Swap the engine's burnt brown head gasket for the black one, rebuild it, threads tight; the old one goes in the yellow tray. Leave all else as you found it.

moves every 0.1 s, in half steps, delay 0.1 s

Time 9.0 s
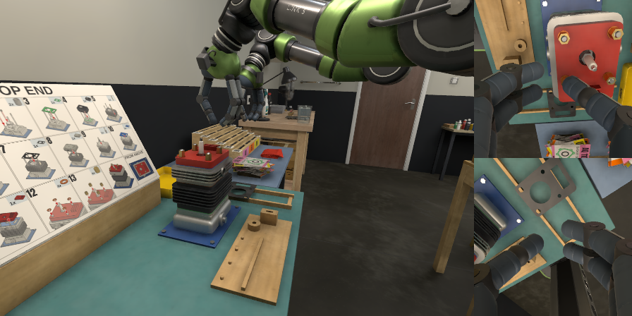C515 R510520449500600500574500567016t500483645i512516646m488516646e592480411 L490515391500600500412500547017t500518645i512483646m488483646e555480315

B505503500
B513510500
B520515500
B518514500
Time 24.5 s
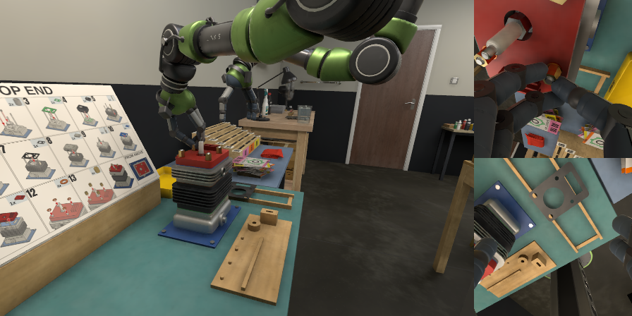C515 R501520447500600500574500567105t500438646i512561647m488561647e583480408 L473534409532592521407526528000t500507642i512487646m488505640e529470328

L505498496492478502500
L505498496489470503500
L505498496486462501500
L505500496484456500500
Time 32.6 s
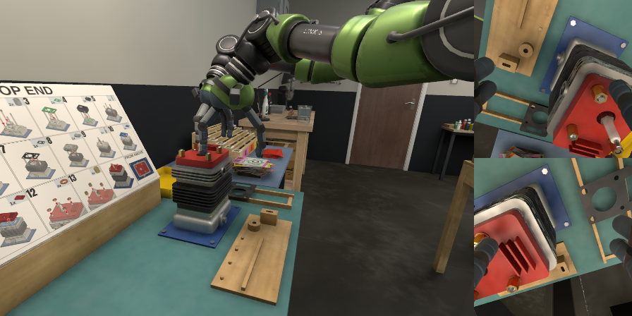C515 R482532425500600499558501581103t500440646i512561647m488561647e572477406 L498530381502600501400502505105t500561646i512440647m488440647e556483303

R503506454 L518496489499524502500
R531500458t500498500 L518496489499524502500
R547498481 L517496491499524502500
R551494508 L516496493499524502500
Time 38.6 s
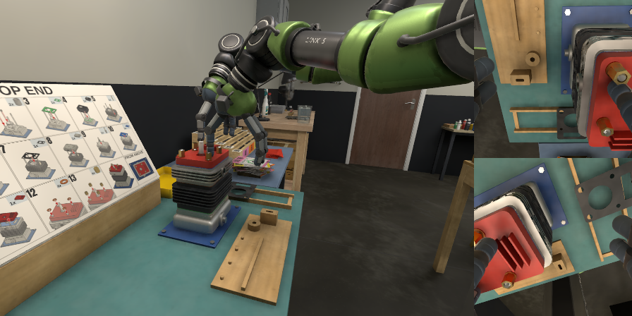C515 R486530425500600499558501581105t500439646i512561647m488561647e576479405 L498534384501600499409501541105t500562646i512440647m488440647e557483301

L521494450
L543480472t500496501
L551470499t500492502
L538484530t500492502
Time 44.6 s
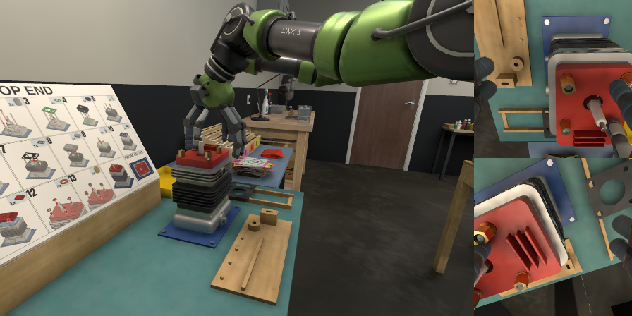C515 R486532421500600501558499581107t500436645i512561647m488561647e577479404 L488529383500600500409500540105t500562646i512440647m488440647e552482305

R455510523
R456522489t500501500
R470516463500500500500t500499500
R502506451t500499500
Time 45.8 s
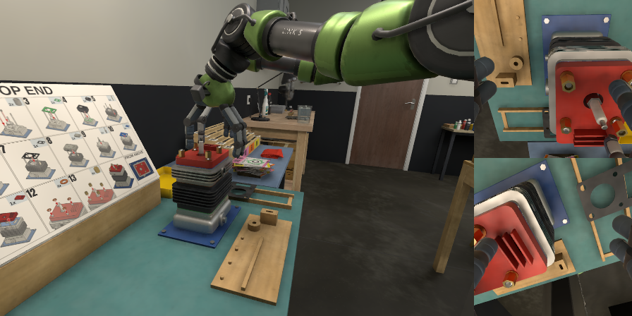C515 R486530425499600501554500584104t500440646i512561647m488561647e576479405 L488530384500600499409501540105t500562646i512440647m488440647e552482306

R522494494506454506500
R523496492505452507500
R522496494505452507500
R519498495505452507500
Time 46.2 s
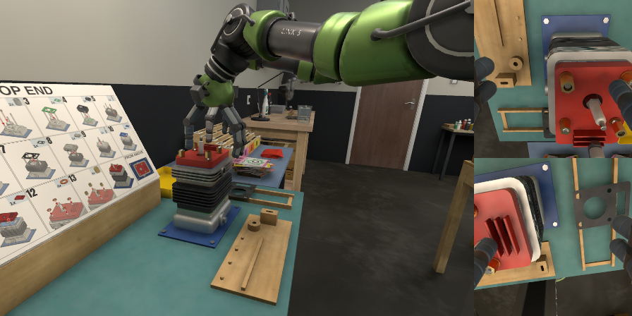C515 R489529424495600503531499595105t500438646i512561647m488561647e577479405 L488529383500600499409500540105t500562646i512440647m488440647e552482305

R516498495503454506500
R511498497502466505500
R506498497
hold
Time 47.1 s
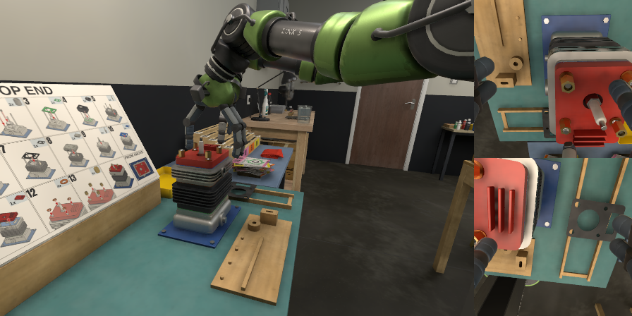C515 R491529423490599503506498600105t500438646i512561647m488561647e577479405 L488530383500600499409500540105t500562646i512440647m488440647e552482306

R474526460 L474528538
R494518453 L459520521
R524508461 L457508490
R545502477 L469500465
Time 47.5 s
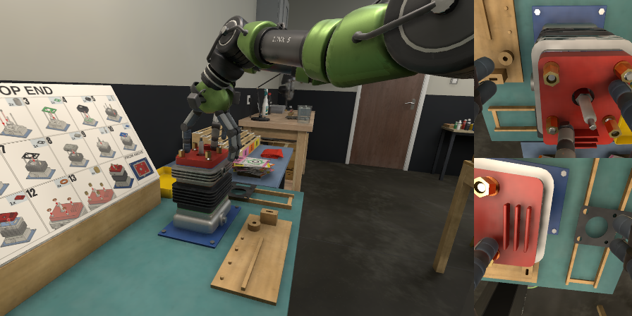C515 R488533418490599503507497600104t500439646i512561647m488561647e577479403 L483534389500600500408500540104t500561646i512440647m488440647e548481311

R551500503 L498498451
R544494527501498498500t500502500 L525494452
R515478543t500506501 L546478475t500497500
R485468544t500508501 L551470503t500495501
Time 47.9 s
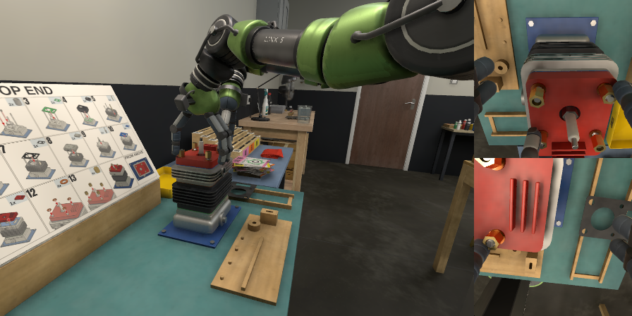C515 R494533418490599503507497600111t500432644i512561647m488561647e581481402 L482533382500600500408500540109t500565645i512440647m488440647e551482306

R460484526t500508502 L534486533t500495500
R447510500t500507501 L508512548t500498500
R465522472t500502501 L476524539t500501500
R491518454t500499500 L460518519t500501500
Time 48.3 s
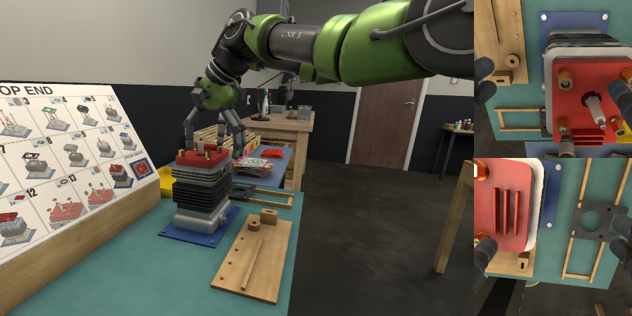C515 R489532422490599503506497600103t500441646i512561647m488561647e575479405 L487532388500600500408500540103t500560645i512440647m488440647e550481309

R525508459t500498500 L462508486t500501500
R546500475 L475498463
R551496503 L500496450
R543494529 L525492455
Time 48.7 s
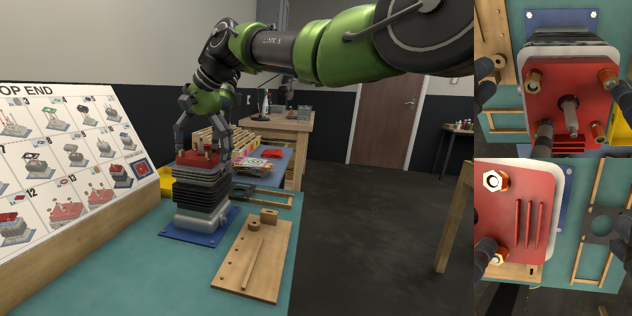C515 R490534416490599503507497600108t500435645i512561647m488561647e580481402 L480534386500600500408500540107t500564645i512440647m488440647e549481309

R514478545 L545480477t500496501
R484470546t500506501 L548472504
R460484526t500507501 L533488532t500495501
R449508501t500508502 L508512548t500498501
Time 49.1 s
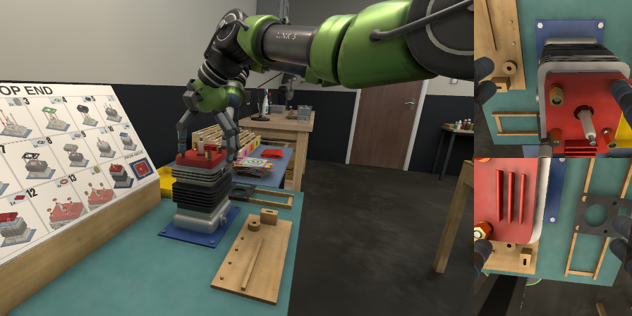C515 R494531421491600503506497600111t500433644i512561647m488561647e578480404 L486531383500600500408499539105t500562645i512440647m488440647e552482306

R464522473t500506501 L478522540t500501500
R490518456t500501500 L462518520t500501500
R525508459t500499500 L461506488
R547500473t500497500 L475500463
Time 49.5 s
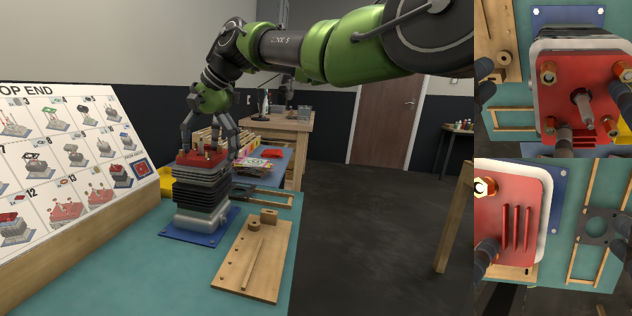C515 R487533418490599503507497600102t500441646i512561647m488561647e577479403 L482534390500600500408500540104t500561646i512440647m488440647e548481311

R551498503 L500496450
R544494527 L525492455t500499500
R514478545 L545480477
R485470547t500506501 L550472505t500495501
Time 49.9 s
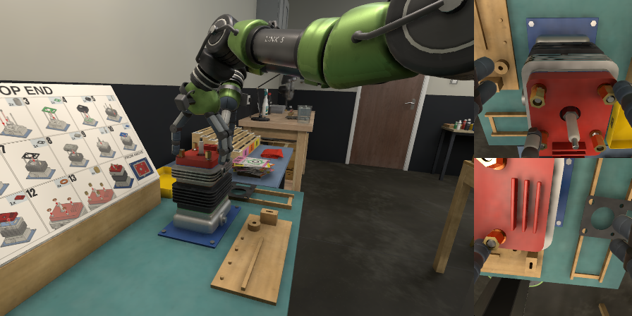C515 R494533418490599503507497600110t500433644i512561647m488561647e581481402 L482533382500600500408500539108t500565645i512440647m488440647e551482306

R459484528t500507502 L533486532t500495501
R449508501t500508502 L508510548t500498500
R455516477t500512503 L478522540
R487524458t500511502 L458520522t500501500
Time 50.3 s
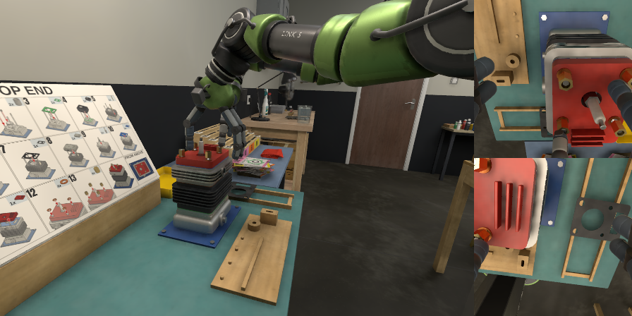C515 R489530421490599502505498600109t500434645i512561647m488561647e575478405 L487532387500600500408500540103t500560646i512440647m488440647e550481309

R519522462t500509502 L457510490
R543512476 L469502465t500501500
R552498501t500501500 L499496449
R551496524t500497500 L528490454
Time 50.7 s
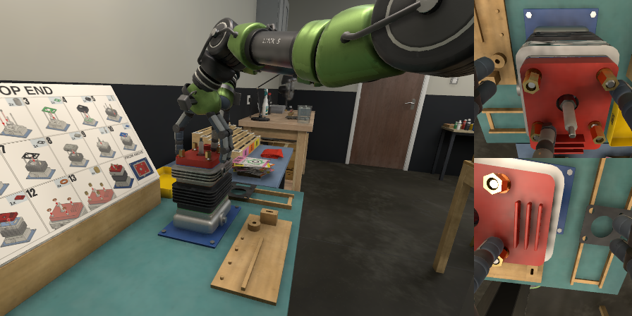C515 R488533417489599503508498600098t500445647i512561647m488561647e579480403 L479534387500600500408500540106t500563645i512440647m488440647e549481309

R537484537t500496499 L549476477
R519474536t500495499 L555466503
R497484517t500496499 L542482531
R474506493t500496499 L517506548
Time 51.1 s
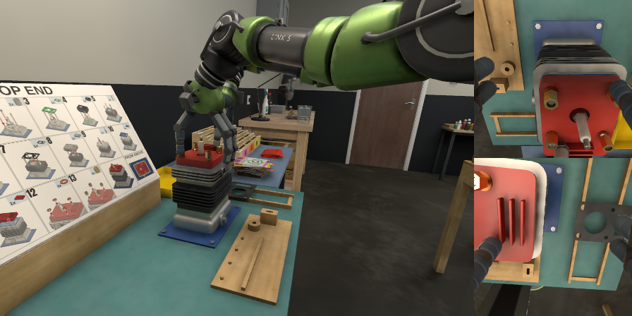C515 R491531422490599504510497599102t500441646i512561647m488561647e579480404 L485531383500600500408500539105t500562645i512440647m488440647e552482305

R470522472 L479522541
R483522456 L452522524
R513514459t500495499 L449512490
R542506471t500493499 L466502463
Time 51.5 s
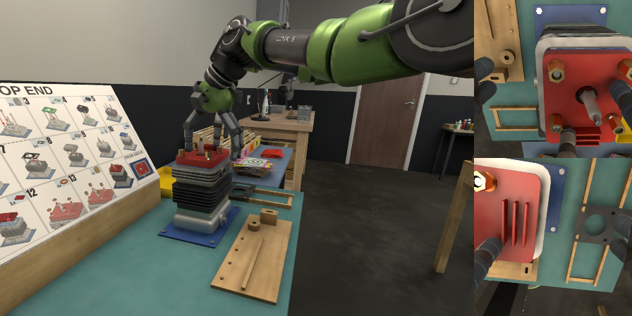C515 R488533419490599503507497600099t500444646i512561647m488561647e576479404 L483534390500600500408500540105t500562645i512440647m488440647e548481311

R554498498t500492499 L500496450
R553494520t500493499 L530490455
R528478541 L549476477
R493468546t500505501 L552468506
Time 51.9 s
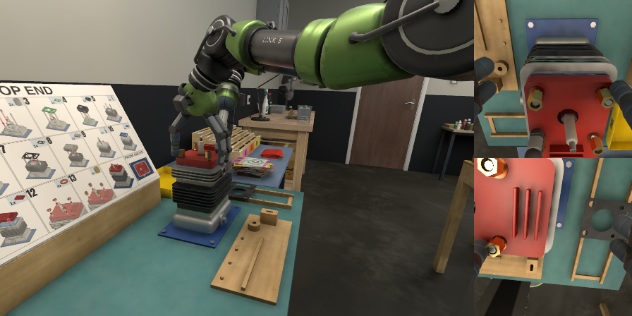C515 R493533417490599503507497600113t500431644i512561647m488561647e581481402 L482533382500600500408500539106t500563645i512440647m488440647e551482306

R461486529t500507502 L531488535
R447514500t500506501 L501514551
R465524469 L473524540
R492524452 L460518519
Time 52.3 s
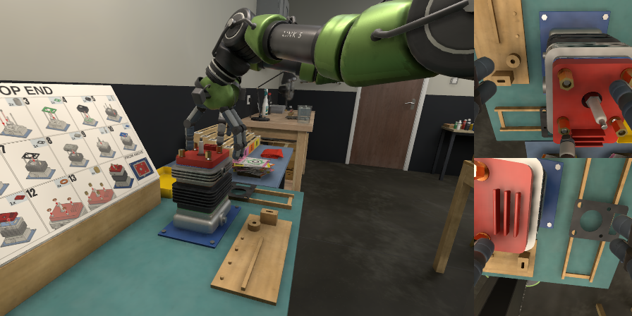C515 R489530422490599502506499600108t500435645i512561647m488561647e575478405 L487532388500600500408500540105t500562645i512440647m488440647e550481309

R524516456 L459508487
R547500473 L473498462
R551496503 L499496452
R543492529t500503501 L525492455
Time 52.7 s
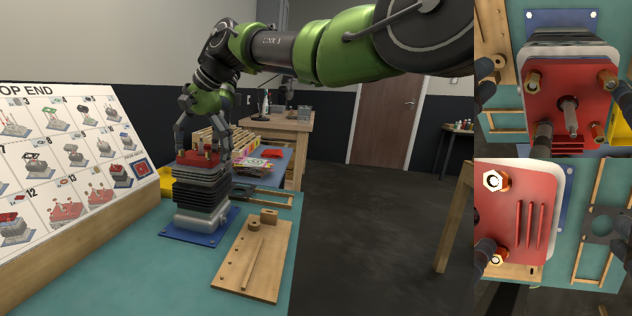C515 R490534416490599503507498600108t500435645i512561647m488561647e580481402 L480534386500600500408500540107t500564645i512440647m488440647e549481309

R512478544 L544480479t500496501
R484470546t500507502 L550472505
R460484526t500507502 L533488532t500496501
R447506500t500507502 L509512546t500499500
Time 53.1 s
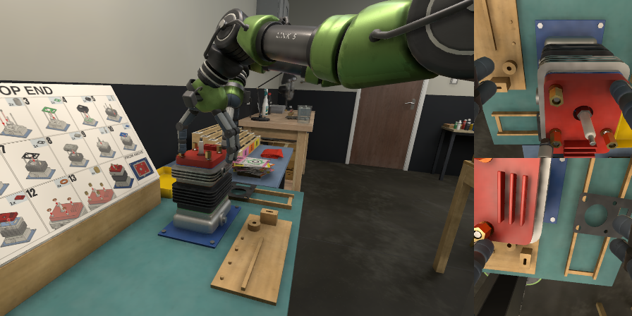C515 R494531421491600503505497600107t500436645i512561647m488561647e578480404 L486531383500600500408499539104t500561646i512440647m488440647e552482306

R458516472 L478522540
R490518453t500499500 L460518519t500501500
R524508461t500498499 L461508488
R548500476t500497499 L475500463
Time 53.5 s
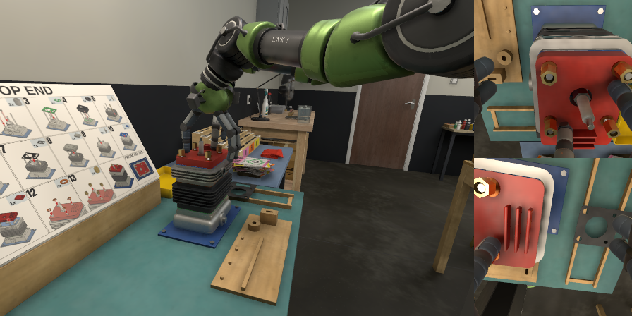C515 R487533418490599503506497600102t500441647i512561647m488561647e577479403 L482534389500600500408500540104t500561646i512440647m488440647e548481311

R553498504 L499496452
R546494528t500500499 L524492454
R514478545t500504501 L545480477
R484468546t500506501 L549472502t500495501
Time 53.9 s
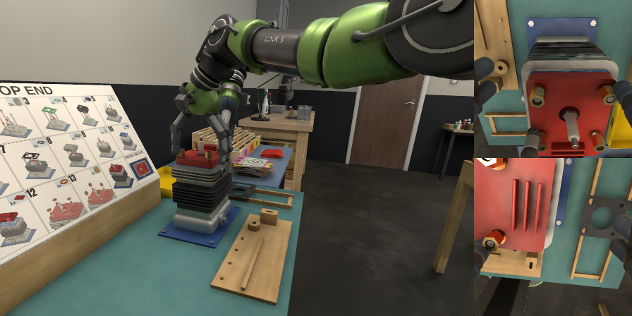C515 R494533418490599503507497600110t500433644i512561647m488561647e581481402 L482533382500600500408500539109t500566645i512440647m488440647e551482306

R459484525t500507502 L533486532t500495501
R447508500t500507501 L509510549
R452516475 L478522540t500500499
R486520455t500501500 L457520520t500501500
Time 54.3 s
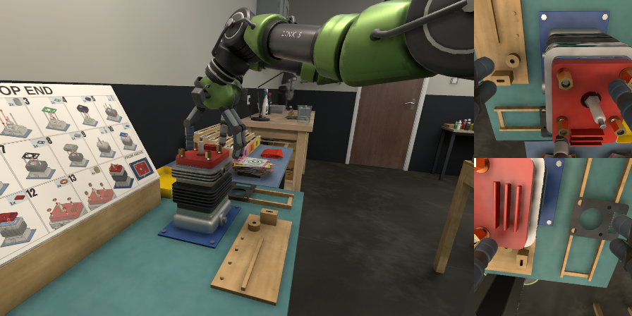C515 R489531421490599503505497600102t500441646i512561647m488561647e575479405 L487532388500600500408500540103t500560646i512440647m488440647e550481310

R521508459t500498500 L458510486
R547500473t500497500 L473500462t500501500
R554496502t500496500 L502496451
R549494527 L529490457
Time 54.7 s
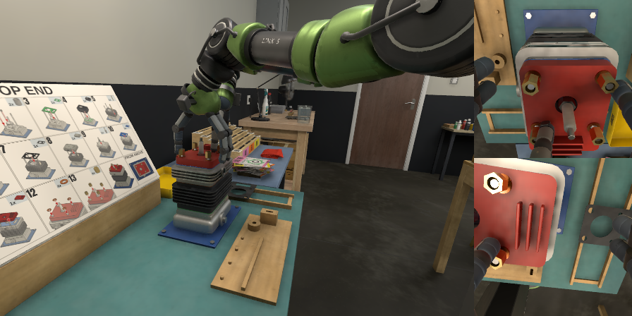C515 R490533416490599503507497600107t500437645i512561647m488561647e580481402 L479534386500600500408500540107t500563645i512440647m488440647e549481309

R516480545 L546478480
R489470549t500505501 L549470502t500497501
R477474537t500505501 L534474512
R479482521
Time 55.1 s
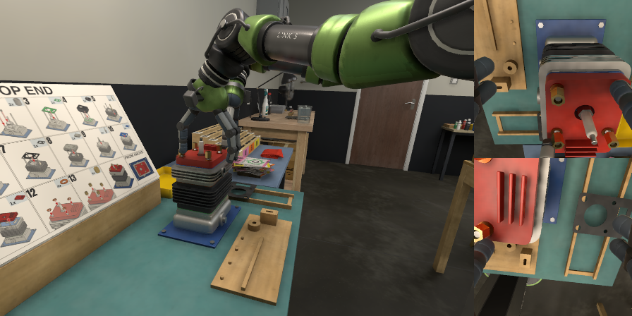C515 R493530422490599503507497600106t500438646i512561647m488561647e578480404 L487531383500600500408499540105t500562645i512440647m488440647e552482305

Rt500501500 L506494501
hold
Rt500499500
hold
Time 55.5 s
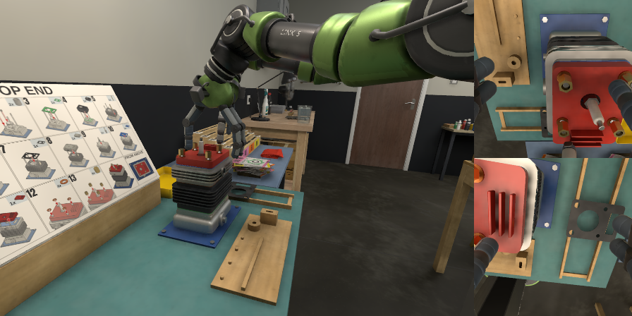C515 R491529423490599503507497600104t500439646i512561647m488561647e578479405 L487530384500600500408500540104t500561646i512440647m488440647e553482305

hold
R502500501
R499502502 L499500502
hold
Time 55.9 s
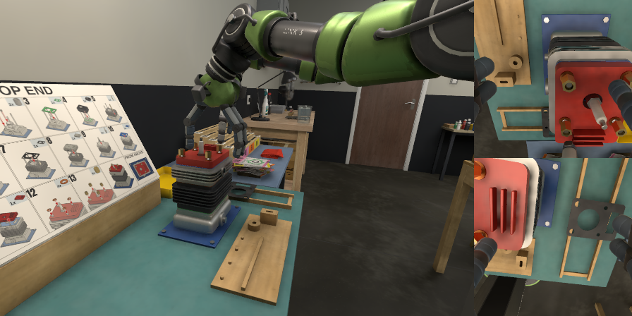C515 R492529423490599503507497600105t500438646i512561647m488561647e577479405 L488529384500600500408500540104t500561646i512440647m488440647e553482305

hold
L503498499
hold
hold
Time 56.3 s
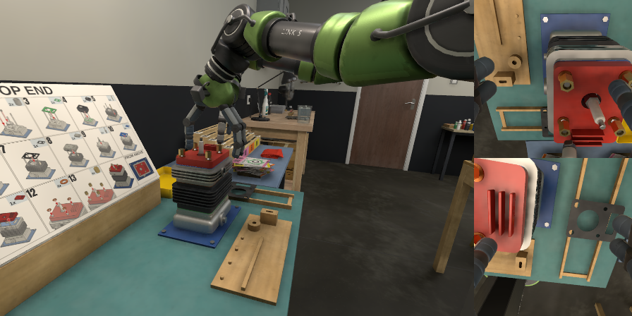C515 R491529424490599503507497600105t500438646i512561647m488561647e577479405 L488530384500600500408500540104t500561646i512440647m488440647e552482306

R503498499
L499506511
L493520528
L482526536
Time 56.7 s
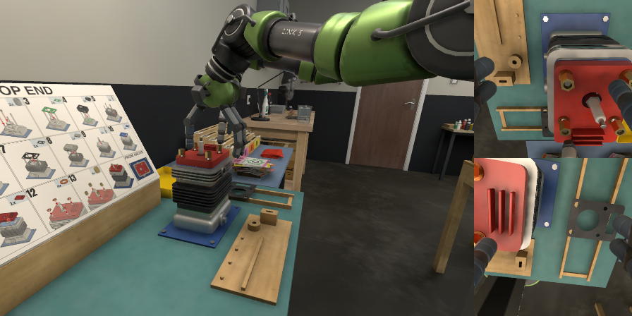C515 R491529424490599503507497600105t500438646i512561647m488561647e577479405 L487530385500600500408500540104t500561646i512440647m488440647e552482307

L466524529
L458514506
L463506477
L480500457
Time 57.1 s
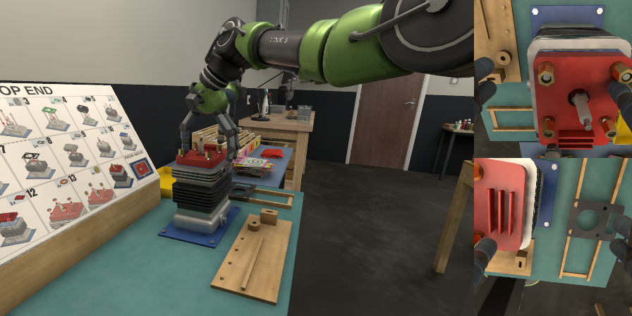C515 R492529424490599503507497600105t500438646i512561647m488561647e577479405 L482534389500600500408500540104t500561646i512440647m488440647e548481311

L508498449
L533488461t500498500
L551472483t500495501
L548474513t500492502
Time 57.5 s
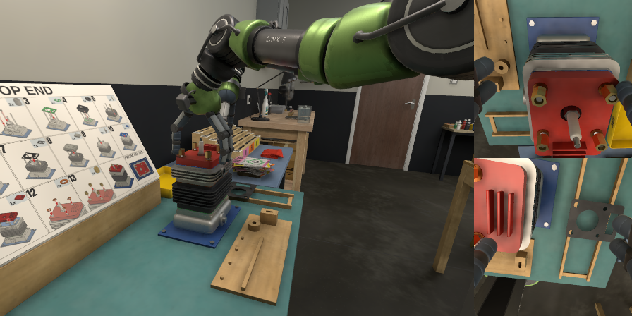C515 R491529424490599503507497600105t500438646i512561647m488561647e578479405 L482533383500600500408500539112t500568644i512440647m488440647e551482306

L531496543t500491502
L502514554t500492501
L474522538t500498500
L458514509t500502500
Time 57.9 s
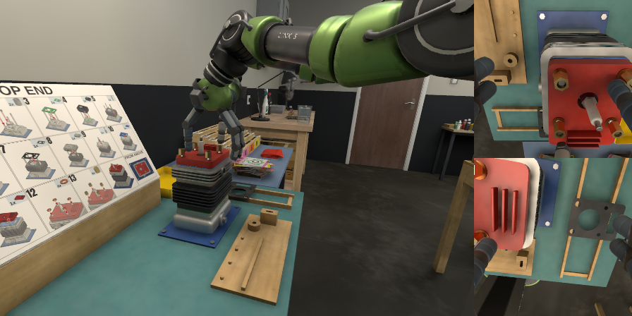C515 R492529423490599503507497600105t500438646i512561647m488561647e578479405 L486533388500600500408500539102t500558646i512440647m488440647e549481310

L461506476
L481500455
L509496448t500501500
L536486460
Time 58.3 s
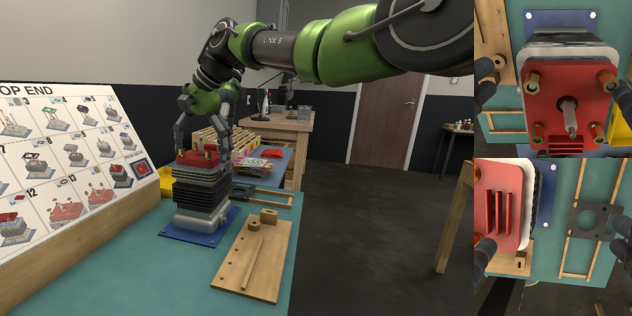C515 R491529424490599503507497600105t500438646i512561647m488561647e578479405 L480534387500600500408500540106t500563645i512440647m488440647e548481310

L552472485t500495501
L549476516t500492501
L528496543t500493501
L500512553t500495501
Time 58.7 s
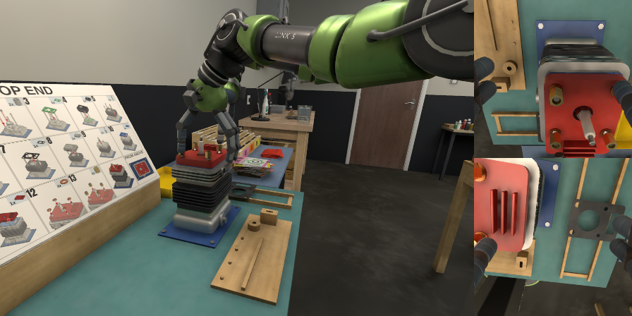C515 R491529423490599504507497600105t500438646i512561647m488561647e578479405 L486531384500600500408500538105t500561645i512440647m488440647e551482307

L472520535t500500501
L459514507t500502500
L462506474
L481500455
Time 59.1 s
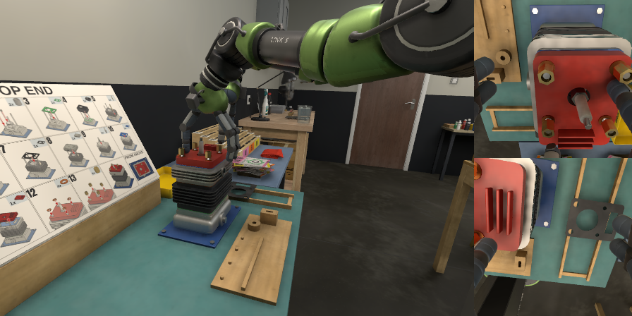C515 R492529424490599503507497600105t500438646i512561647m488561647e577479405 L482534390500600500408500540104t500561646i512440647m488440647e548481311

L509496448
L535488462
L552472485t500495501
L547476515t500493501
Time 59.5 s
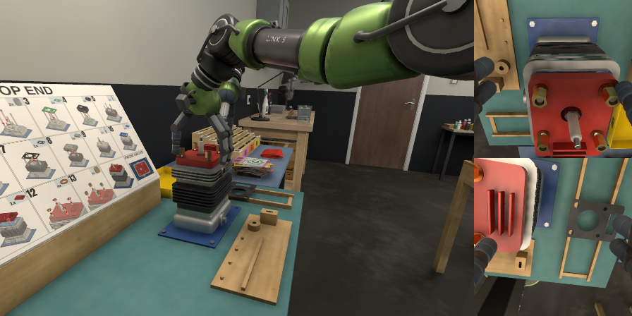C515 R491529423490599503507497600105t500438646i512561647m488561647e578479405 L482533383500600500408500539109t500566645i512440647m488440647e551482306

L527496542t500495501
L497516546t500498500
L470522534t500501500
L458514506
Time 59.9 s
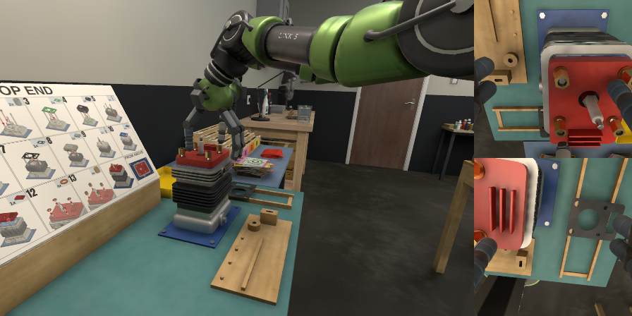C515 R492529424490599503507497600105t500438646i512561647m488561647e577479405 L486533388500600500408500540103t500560646i512440647m488440647e549481310

L462506474
L483498456
L511496451
L536488465
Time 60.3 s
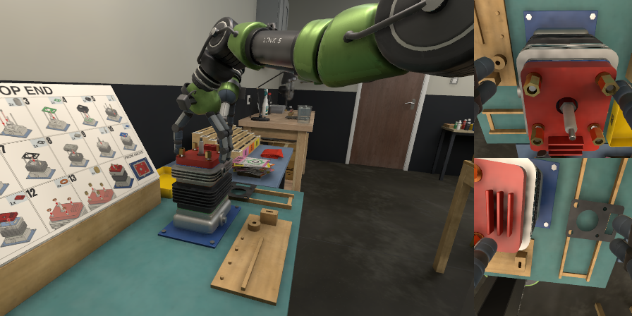C515 R491529424490599503507497600105t500438646i512561647m488561647e578479405 L480534386500600500408500540108t500565645i512440647m488440647e549481309

L551472487t500495501
L546476516
L527498542t500496501
L497516546t500499500
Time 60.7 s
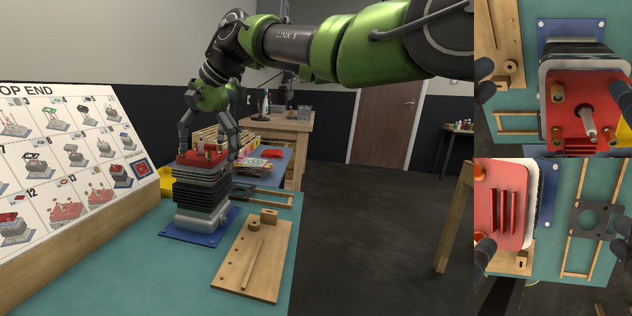C515 R492529423490599504507497600105t500438646i512561647m488561647e578479405 L486531384500600500408500539104t500561645i512440647m488440647e552482307

L470520534t500501500
L458512506
L462506474
L483500456
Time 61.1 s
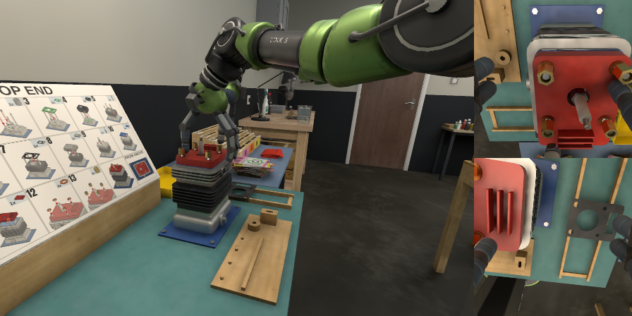C515 R491529424490599503507497600105t500438646i512561647m488561647e577479405 L482534389500600500408500540105t500561646i512440647m488440647e548481311

L509496450
L536488465
L551474487t500495501
L548470504t500494501
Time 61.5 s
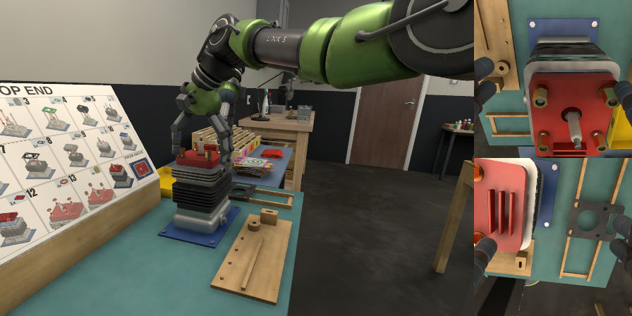C515 R491529423490599503507497600105t500438646i512561647m488561647e578479405 L482533382500600500408500539108t500565645i512440647m488440647e551482306

L533476511t500496501
Lt500499500
Lt500501500
hold
